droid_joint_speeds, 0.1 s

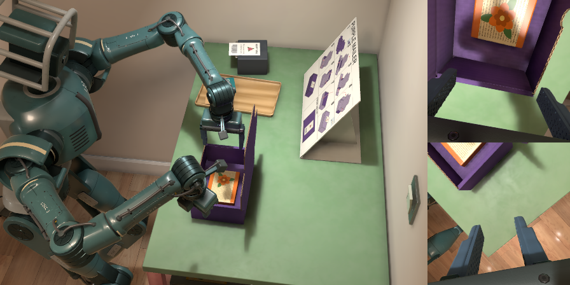R joints 100 50 -79 86 108 -98 -18, 500 -241 209, 2 27 -96, 85 -50 -13, 39. L joints 109 17 -108 79 108 -86 -34, 514 79 121, 0 8 -100, -100 3 0, 100. Torso joints 352. Base. Camera 713 -1127 1391, -13 68 -72, 99 15 -3

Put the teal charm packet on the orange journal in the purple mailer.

[0.00, 0.01, 0.00, 0.01, 0.00, 0.00, 0.00, 0.64, 0.09, 0.59, -0.09, 0.34, -0.09, -0.01, -0.25, 0.09, 0.002, 0.000, 0.000, 0.00]
